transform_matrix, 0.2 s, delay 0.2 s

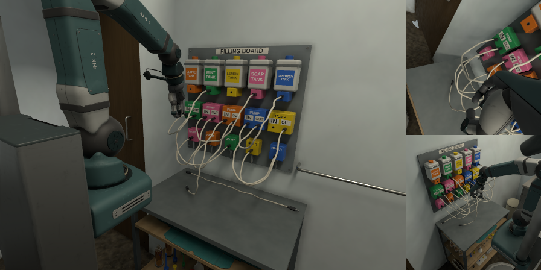R 405 34 409, -22 -23 -95, 89 36 -29, 6, tips 18 32 107, 18 63 108, 6 43 74. Base. Camera -251 -489 591, 82 50 -28, 53 -85 3
matrix: -0.406 0.887 -0.219 0.405 0.905 0.358 -0.228 0.034 -0.124 -0.291 -0.949 0.409; gripper: 0.006; thumb: 0.018 0.032 0.107; index: 0.018 0.063 0.108; middle: 0.006 0.043 0.074
base: 0.000 0.000 0.000

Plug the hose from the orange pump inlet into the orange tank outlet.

matrix: -0.134 0.966 -0.221 0.400 0.991 0.128 -0.041 0.053 -0.011 -0.224 -0.974 0.340; index: 0.018 0.062 0.108
base: 0.000 0.000 0.001
